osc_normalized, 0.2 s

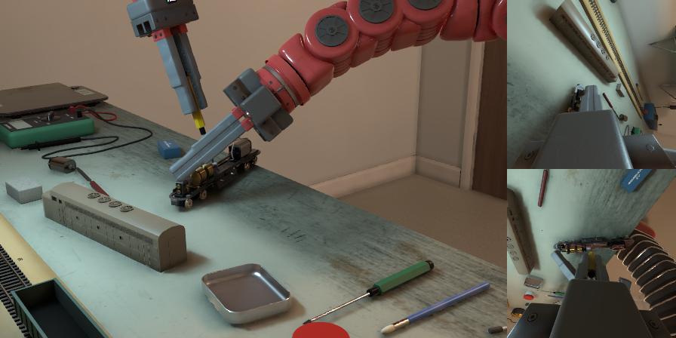R 594 -256 958, -15 27 -95, -95 -32 5, 10. L 653 -186 899, 79 -22 -57, 43 -45 78, 0. Camera 991 447 1140, -54 -78 -32, -82 58 -3

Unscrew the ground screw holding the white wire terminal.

[-0.002, 0.003, -0.005, 0.017, -0.035, 0.112, 0.99, 0.000, 0.000, 0.000, 0.000, 0.000, 0.000, 1.00]
